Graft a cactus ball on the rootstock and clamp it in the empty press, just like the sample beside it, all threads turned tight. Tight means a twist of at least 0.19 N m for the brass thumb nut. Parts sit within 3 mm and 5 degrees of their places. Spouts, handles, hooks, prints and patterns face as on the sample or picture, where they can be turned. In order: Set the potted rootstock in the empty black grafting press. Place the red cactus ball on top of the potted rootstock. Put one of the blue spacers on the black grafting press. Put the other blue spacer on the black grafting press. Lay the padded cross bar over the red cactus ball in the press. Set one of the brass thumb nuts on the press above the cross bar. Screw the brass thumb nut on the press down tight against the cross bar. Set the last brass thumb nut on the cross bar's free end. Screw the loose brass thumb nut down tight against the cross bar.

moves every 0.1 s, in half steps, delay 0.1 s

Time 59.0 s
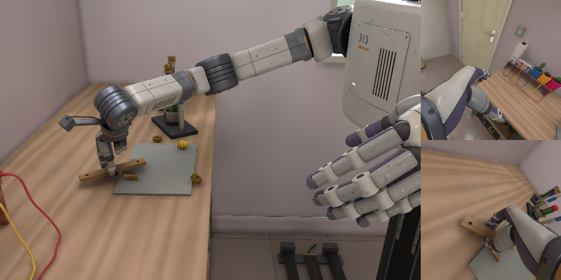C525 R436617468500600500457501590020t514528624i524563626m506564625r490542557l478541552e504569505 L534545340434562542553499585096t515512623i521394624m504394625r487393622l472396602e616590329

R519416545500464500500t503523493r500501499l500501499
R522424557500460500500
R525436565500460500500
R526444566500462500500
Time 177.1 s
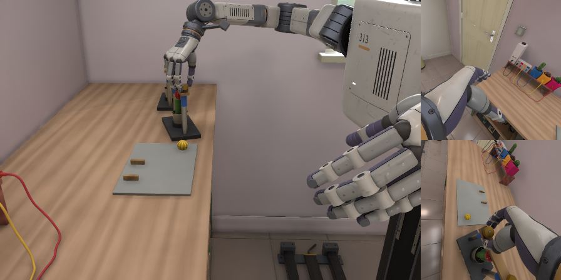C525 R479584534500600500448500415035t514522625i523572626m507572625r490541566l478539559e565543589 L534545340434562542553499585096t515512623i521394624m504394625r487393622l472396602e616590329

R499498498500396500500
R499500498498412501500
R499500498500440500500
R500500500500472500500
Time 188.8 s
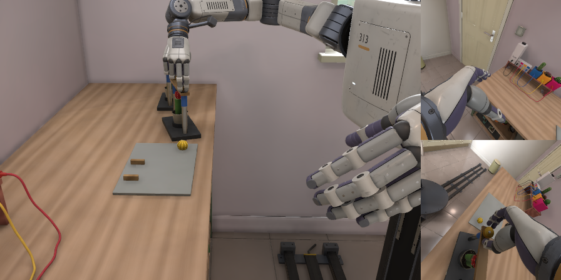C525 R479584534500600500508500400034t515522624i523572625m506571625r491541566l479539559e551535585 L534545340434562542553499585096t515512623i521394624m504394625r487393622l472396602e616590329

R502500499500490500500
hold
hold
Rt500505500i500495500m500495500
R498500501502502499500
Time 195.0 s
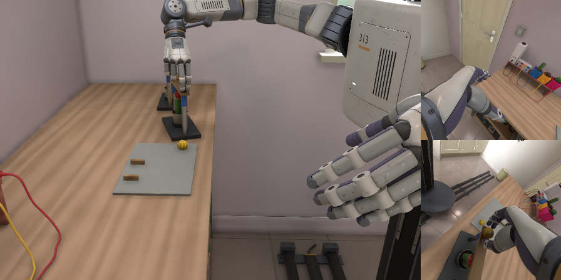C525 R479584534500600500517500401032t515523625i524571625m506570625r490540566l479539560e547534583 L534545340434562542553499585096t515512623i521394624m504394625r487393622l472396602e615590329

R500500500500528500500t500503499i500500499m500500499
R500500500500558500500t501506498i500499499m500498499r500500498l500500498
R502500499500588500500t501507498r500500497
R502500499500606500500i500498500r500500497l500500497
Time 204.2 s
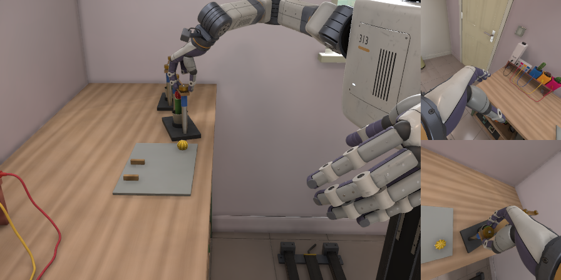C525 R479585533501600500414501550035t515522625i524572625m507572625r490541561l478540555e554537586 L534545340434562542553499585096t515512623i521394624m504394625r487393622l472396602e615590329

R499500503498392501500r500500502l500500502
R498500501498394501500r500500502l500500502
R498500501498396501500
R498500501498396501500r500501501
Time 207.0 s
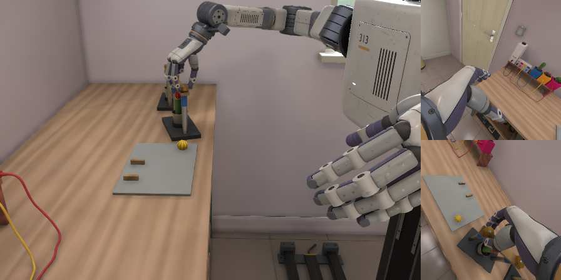C525 R479585534501600500409501459025t514527624i523567625m506568625r490541561l478540555e569545590 L534545340434562542553499585096t515512623i521394624m504394625r487393622l472396602e615590329

R497498499501604502500
R498500501500606500500
R498500501500610500500
R498500501500612500500
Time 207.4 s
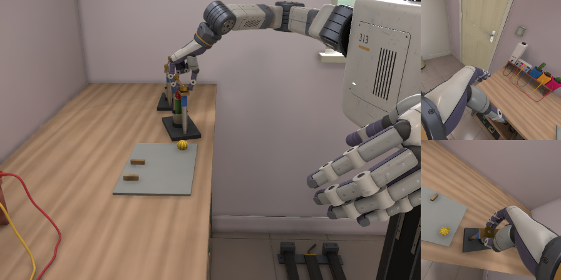C525 R479585534500600500404501527025t515527624i523567625m506567625r490541561l478540555e563542589 L534545340434562542553499585096t515512623i521394624m504394625r487393622l472396602e615590329

R498498501502614499500
R498500501502612499500e397444447
R498500501502612499500
R498498501502612499500
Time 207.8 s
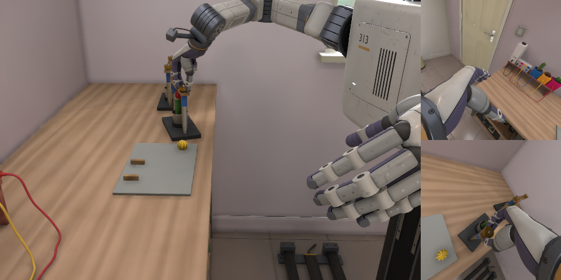C525 R479585534500600500448500586025t515527624i523566625m506567625r490541561l478540555e544533581 L534545340434562542553499585096t515512623i521394624m504394625r487393622l472396602e615590329

R500500500500612500500e428472444
R501500502499606498500e443468449
R501500502499592498500e459468458
R501498502501566497500t504505499i500499500
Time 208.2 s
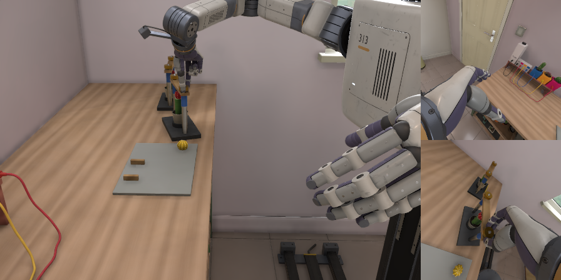C525 R479585534500600500517500598025t513526624i523566625m506567624r490541561l478540555e530526570 L534545340434562542553499585096t515512623i521394624m504394625r487393622l472396602e615590329

R501498502500532500500e487486484
R501500502500510500500
hold
hold
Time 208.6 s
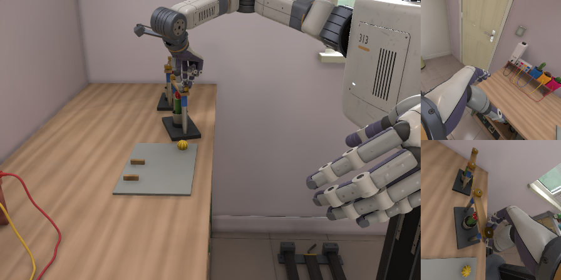C525 R479585534500600500538500593024t513526624i524566625m506566624r490541561l478540555e526522566 L534545340434562542553499585096t515512623i521394624m504394625r487393622l472396602e615590329

R499500503500494500500t503504499
R499500503500484500500t501501500
R499500503497450499500t500499500i500501500m500501500
R501500502497416499500t500497500i500504500m500504500
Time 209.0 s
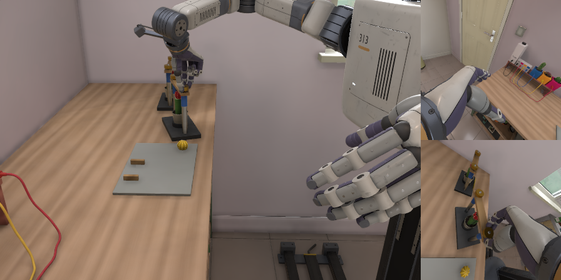C525 R479585534500600501531499595025t512525624i524566625m506566624r490541561l478540555e526522567 L534545340434562542553499585096t515512623i521394624m504394625r487393622l472396602e615590329

R500500500498392501500t500496500i500505500m500505500e555514548
R502500499500388500500m500502500
R502500499500388500500t501498500i500503500m500501500r500500502l500500501
R502500499500388500500t502500500m500501501l500500502
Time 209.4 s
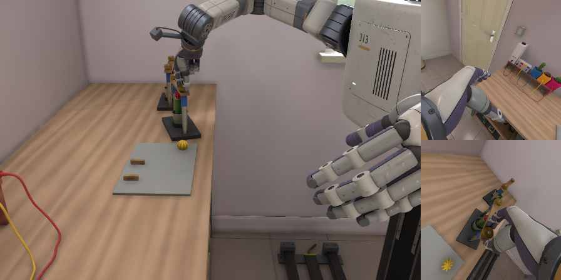C525 R479585534500600500463500593034t512522624i524571625m506570624r490541561l478540555e536525575 L534545340434562542553499585096t515512623i521394624m504394625r487393622l472396602e615590329

R500500500498386501500r500499503
R500500500500386500500r499500502l500500502
R501500502500386500500t501500500r499500502
R500500500498388501500
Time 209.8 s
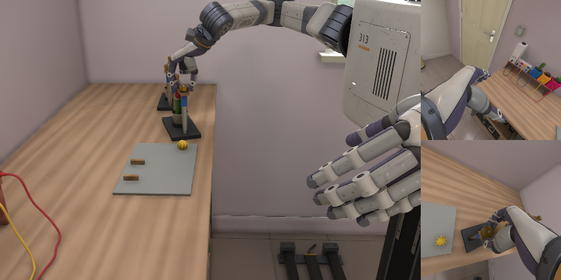C525 R479585534501600500409501542035t514522624i524572625m506571625r490541565l478540558e554537586 L534545340434562542553499585096t515512623i521394624m504394625r487393622l472396602e615590329

R499500503498392501500
R498500501498396501500l501499501e549536509
R498500501498396501500
R498500501497396499500
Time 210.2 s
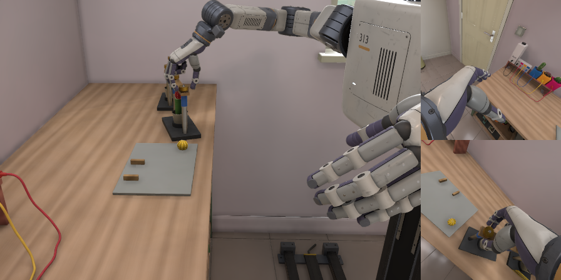C525 R479585534501600501404501471035t515522624i524572625m506571625r490541566l479540559e568546589 L534545340434562542553499585096t515512623i521394624m504394625r487393622l472396602e615590329

R498500501497396499500
R500500500498396501500
R499500498498392501500
R500500500500388500500
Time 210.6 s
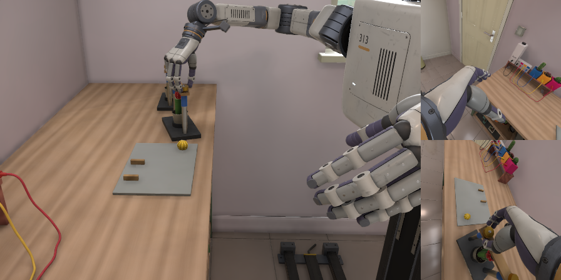C525 R479585534500600500445500416035t515522624i524572625m506571625r490541566l479539559e565544589 L534545340434562542553499585096t515512623i521394624m504394625r487393622l472396602e615590329

R499500498500394500500
R499498498500408500500
R499498498498436501500
R500500500500466500500
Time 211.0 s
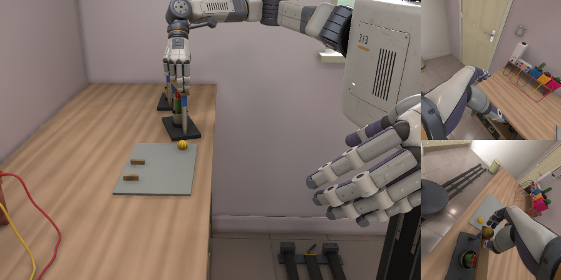C525 R479584534500600500508500400035t515522624i524572625m506571625r490541566l479539559e551536585 L534545340434562542553499585096t515512623i521394624m504394625r487393622l472396602e615590329

hold
hold
hold
R500500500500502500500t500505500i500495500m500495500
R501500502500504500500
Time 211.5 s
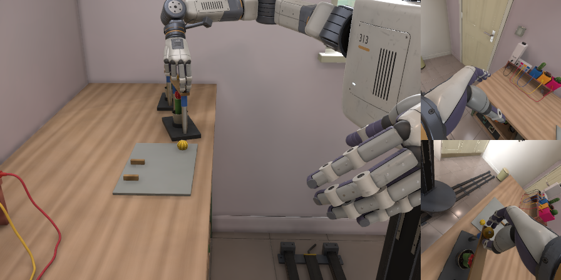C525 R479585534500600500517500402035t515522624i524572625m506571625r490541566l479539559e547534583 L534545340434562542553499585096t515512623i521394624m504394625r487393622l472396602e615590329

R501500502500512500500t500505500i500495500m500495500
R501500502500524500500i500499500m500499500
R500500500500546500500t500503499i500499500m500498499r500500498l500500499
R500500500500566500500t501504499i500498500m500497499r500500497l500500498
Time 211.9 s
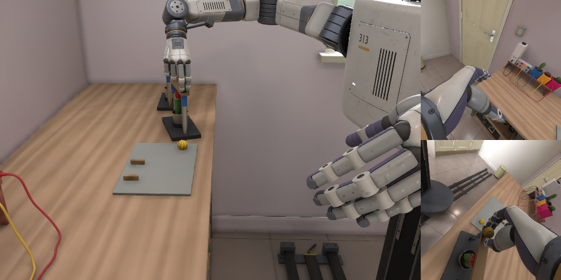C525 R479585534500600500510500400026t515526625i524567625m507567626r490541566l479539559e549535584 L534545340434562542553499585096t515512623i521394624m504394625r487393622l472396602e615590329

R500500500500574500500m500496499l500500497
R500498500498566501500r500500497
R500500500498542501500m499496499l501501498
R498500501t503504500
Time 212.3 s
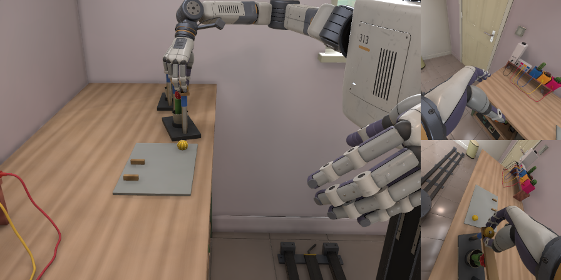C525 R479584534500600500466500406025t513527624i524566626m507568626r490540562l478539556e559540588 L535545340434562542553499585096t515512623i521394624m504394625r487393622l472396602e615590329

R498500501500504500500r500501499
hold
Rt504503499
Rt504512497i499495498m500492497
Rt506525491i498488496m499486494
R500500500500502500500t507537483i497482493m499480491r500501498l500500498
R500502500500506500500t507540480i497480492m499479490r500501497
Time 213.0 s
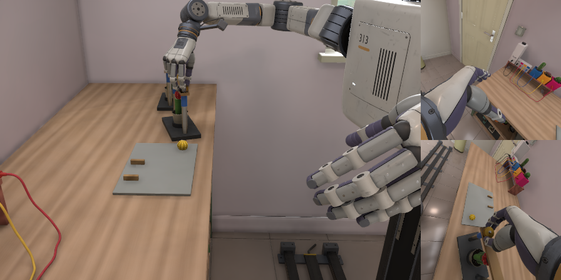C525 R479585534500600500459500409021t514529624i524565625m506566625r490541561l479540555e561541588 L534545340434562542553499585096t515512623i521394624m504394625r487393622l472396602e615590329

R500502500500514500500t507540480i496479492m499478490l500500498
R500504500500526500500t508539481r500501497l500501498
R500506500500536500500t508537482i496481493m501480491
R500506500500542500500t506535484i498481493m503483492e527518504
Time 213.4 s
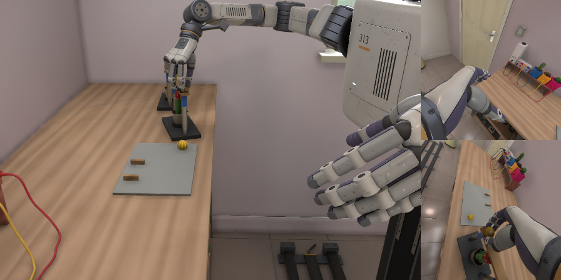C525 R479585534500600499449500414019t515530624i523565625m502564625r490543557l478541552e563542589 L535545340434562542553499585096t515512623i521394624m504394625r487393622l472396602e615590329

R500508500500542500500t505533486i499483494m502484493l500501499
R500508500502542499500t506531487i498484495m500484493
R500508500502542499500t508529488i497486495
R500508500502542499500t509527490i497487496m500484494
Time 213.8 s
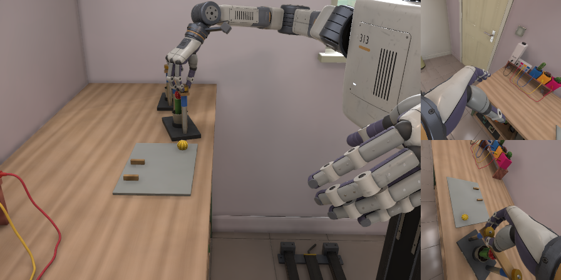C525 R480585534500600500427500431020t511530624i524564625m506566625r490543556l478542551e567545589 L535545340434562542553499585096t515512623i521394624m504394625r487393622l472396602e615590329

R498508501500542500500t510526490i498488496m500485494
R498508501500542500500
R498508501499542498500t511526491e502506499
R498508501501542497500t511527490i497489496e500508500
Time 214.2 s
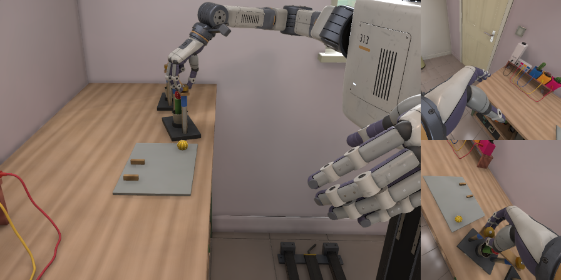C525 R479585533499600500411499453020t511529623i525563625m507566625r490543556l478542551e569545590 L535545340434562542553499585096t515512623i521394624m504394625r487393622l472396602e615590329

R499508503501534497500t512528489i497488496m498484493e497504499
R499506503500520500500
Rt514529489m499483493
Rt515530488i497488496m499483493
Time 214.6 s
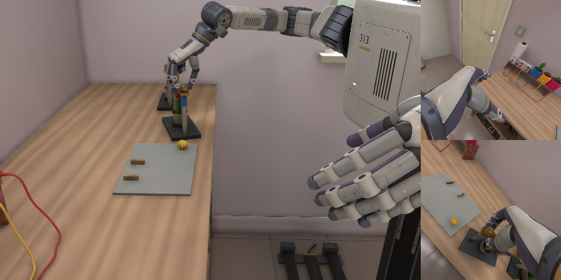C525 R479585533499600500405499470020t510529623i525562624m506566625r490543556l478542551e569546590 L535545340434562542553499585096t515512623i521394624m504394625r487393622l472396602e615590329

hold
Rt512524492i497490497m499487495
R499504503501494497500t504508498i499497499m500495498
R499502503501486497500t500499500i500501500m501501500
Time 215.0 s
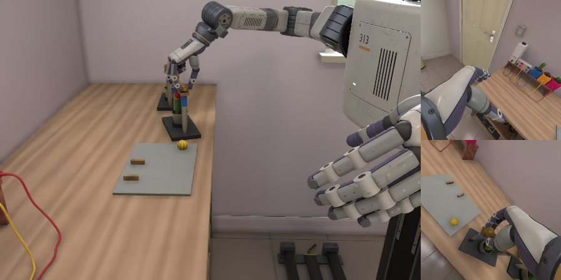C525 R479585533499600499405499470020t510529623i525563625m506566625r490543556l478542551e569546590 L535545340434562542553499585096t515512623i521394624m504394625r487393622l472396602e615590329

R499500503502482499500t500497500i500503500m501503500
R499498503500482500500t500495500i500505500m500505500
R499498503500488500500t503492500i500509500m500508500r500499502l501498502
Rt504494501i499509501m499504500r500498506l501497504
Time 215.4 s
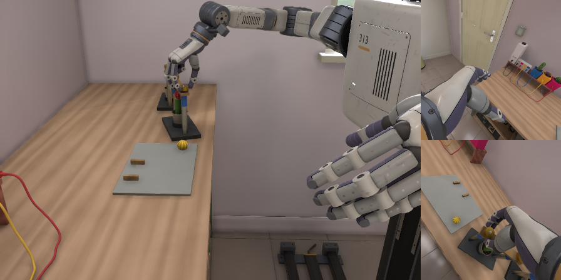C525 R479585534500600500409500459030t510525624i525567625m507571625r490543556l478542551e569546590 L534545340434562542553499585096t515512623i521394624m504394625r487393622l472396602e615590329

Ri499504501r500499504l500499504
Rt502500500l500499503
Rr500500502
Rt501505500i500498500m500498500r500499505l501499504
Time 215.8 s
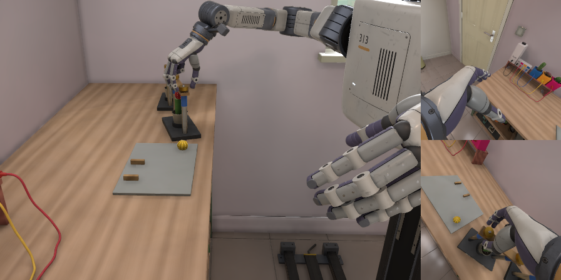C525 R479584534500600500409500458038t514520624i524573626m506574625r490541561l478540556e569546590 L534545340434562542553499585096t515512623i521394624m504394625r487393622l472396602e615590329

Rt501509499i499496499m500496499r500499503l501500502
R498500501500498500500t501502500i500497499m500498499r500500503l501500503
R498500501500494500500t500497500i500501500m500500501
R499500503500476500500m500501501r500500501l500500501
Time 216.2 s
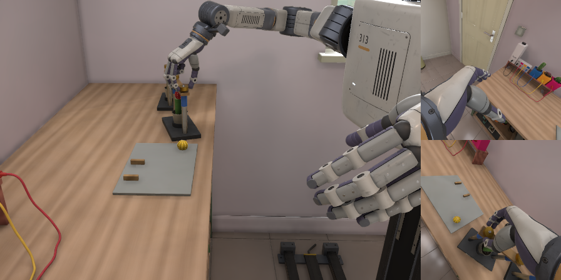C525 R479584534500600500410500457030t515525624i524570625m506571625r490541565l479539559e569546590 L534545340434562542553499585096t515512623i521394624m504394625r487393622l472396602e615590329

R501500502500448500500i500501500
R500500500500432500500
R499500498500434500500
R499500498500450500500
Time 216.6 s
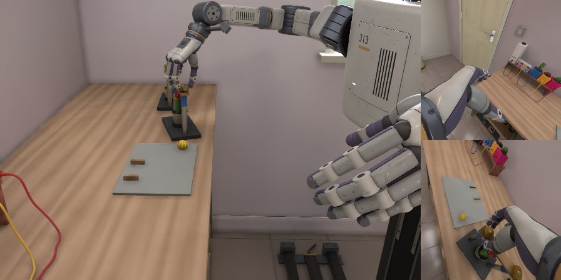C525 R479584534500600500429500430035t515522624i524571625m506572626r490541566l479539559e568545590 L534545340434562542553499585096t515512623i521394624m504394625r487393622l472396602e615590329

R500500500500474500500
hold
hold
hold
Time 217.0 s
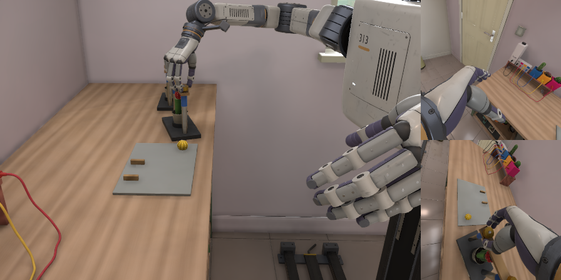C525 R479584534500600500442500419035t515522624i524571625m506572626r490541566l479539559e565543589 L534545340434562542553499585096t515512623i521394624m504394625r487393622l472396602e615590329

Rt500505501i500495501m500494500
Rt500510501i500490501
R500500500500502500500t500507500i500495500m500494500
Rt500503499i500498499m500494499
R500502500500504500500t502514496i499491497m500493497r500500499l500500499
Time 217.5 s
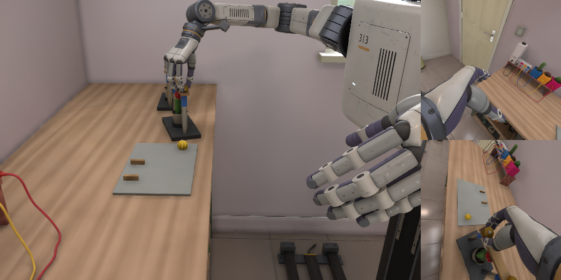C525 R479584534500600500441500419024t514527625i524566626m506567626r490541566l479539559e565543589 L534545340434562542553499585096t515512623i521394624m504394625r487393622l472396602e615590329

R500504500500508500500t503526491i498485496m500488495r500500497l500500497
R501504502500518500500t503528489i498485495m499487494l501500497
R501504502500530500500t504530489i497485495m499487494r500500497
R500506500500536500500t506531487i497484494m499485493r500500497l501501497
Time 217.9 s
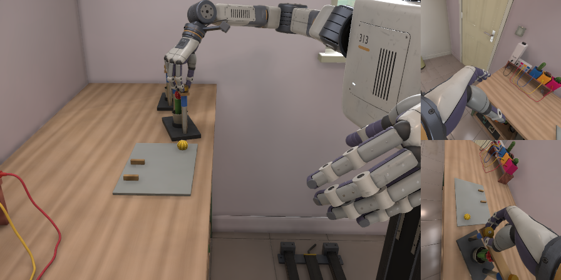C525 R479585534500600500437500423021t513529624i525564625m506566625r490540563l479539557e566544589 L534545340434562542553499585096t515512623i521394624m504394625r487393622l472396602e615590329

R500506500500538500500t508534486i497482494m499483493r500500497
R498506501500540500500t510534485i497483494m499482492r500500497l500500498e513512501
R498508501500540500500t511533486i496485495r500500497l500500498
R498506501500540500500t511531487i496487495m500483493
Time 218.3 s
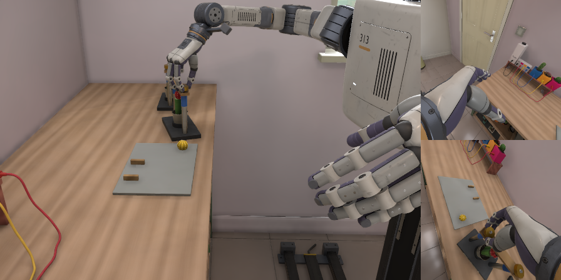C525 R480585533500600500420500440020t510529624i525562625m505566625r490540560l479540554e569545590 L535545340434562542553499585096t515512623i521394624m504394625r487393622l472396602e615590329

R498506501500540500500t512529489m500484494r500501498l500501498
R497506502502542499500t514528490i497488496m500485494
R498506504502540499500t515526490r499501499l500501499
R498506504500526500500t517525491i498490497m500486494r499501499l500501499
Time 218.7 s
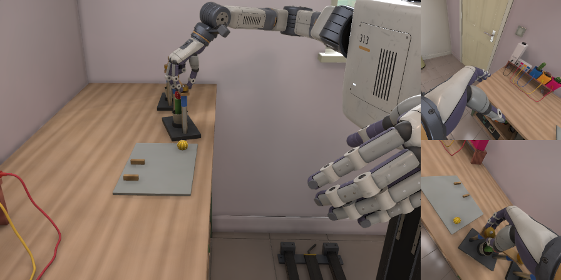C525 R480585533499600500407499462019t507530623i524562625m506567625r491541557l479540552e569546590 L535545340434562542553499585096t515512623i521394624m504394625r487393622l472396602e615590329

R499506503499512498500t518524492i498491497
Rt518525492r500501499
Rt517525492r500501499
Rm498486495
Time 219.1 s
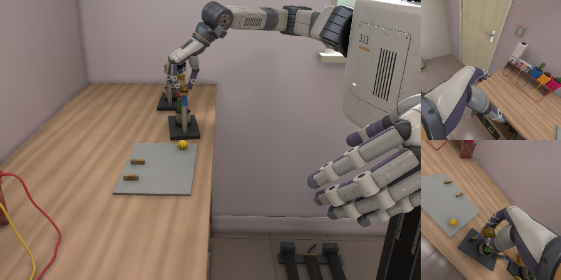C525 R479585533499600500404499473020t509529624i525562625m507567625r490542556l478541551e569545590 L535545340434562542553499585096t515512623i521394624m504394625r487393622l472396602e615590329

R500504500502498499500t509513497i498495499m499493498
R500502500502490499500t499500500i500500501m501500500r500499500
R500500500500484500500t500498500i500502500m501502500
R499498503499480498500t501496500i500504500m500504500
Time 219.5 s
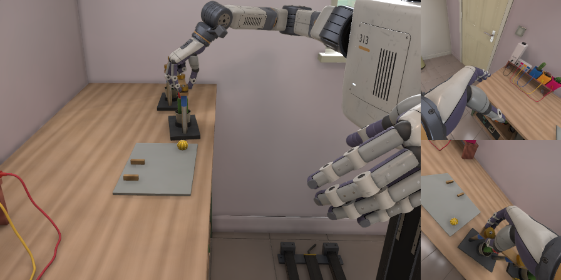C525 R479585533499600500405500469023t507527624i525563626m507568625r490542556l478541551e569545590 L534545340434562542553499585096t515512623i521394624m504394625r487393622l472396602e615590329

R499498503500484500500t504492500i500510500m500508500r500499502l500499501
Rt505493501i500511500m499507500r500499504l500499503
R500498500500498500500t505496501i499506500m499501500r500499507l501497504
Rl501499505
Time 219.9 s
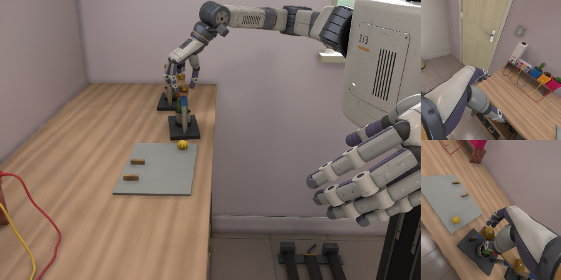C525 R479585533499600500408500460040t512520624i525573625m507576625r490541559l478540553e569546590 L534545340434562542553499585096t515512623i521394624m504394625r487393622l472396602e615590329

Rt502501500r500500504
R499498498t501497500i500503500m500503500r500500502l500500502
R502480499m500504500r500500502l500500502
R503458501502498503500t501497500i500503500r500500502
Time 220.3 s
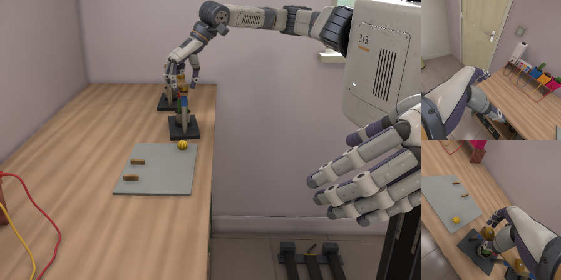C525 R479584533500600500408500461042t514518625i524575626m506575625r490540564l479539557e569545590 L534545340434562542553499585096t515512623i521394624m504394625r487393622l472396602e615590329

R515440505507492515500l500500502e517518501
R525434510511488524500
R540438515514484529500
R549446521515484531500
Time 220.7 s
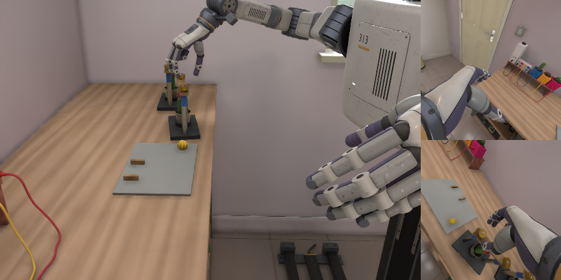C525 R482573535489599505411492455046t515516625i524577626m506577625r490540566l478539559e572548590 L534545340434562542553499585096t515512623i521394624m504394625r487393622l472396602e615590329

R557456525517484530500
R559464529517484530500e576560489
R554478525516486525500e571558485
R545492521512490518500
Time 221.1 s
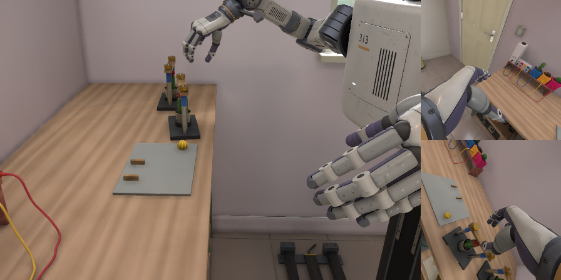C525 R492564540468594513419480444046t515516625i524577626m506577625r490540566l478539559e586558589 L534545340434562542553499585096t515512623i521394624m504394625r487393622l472396602e615590329

R526500512506496510500
hold
hold
hold
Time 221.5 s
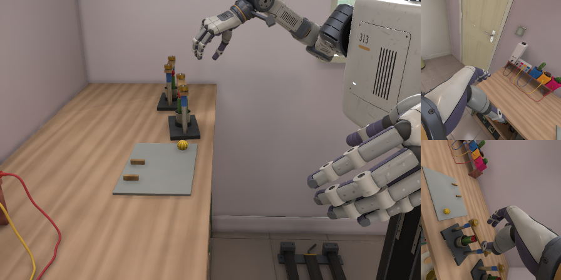C525 R497563542461591516422477441046t515516625i524577626m506577625r490540566l478539559e594564587 L534545340434562542553499585096t515512623i521394624m504394625r487393622l472396602e615590329

hold
hold
hold
hold
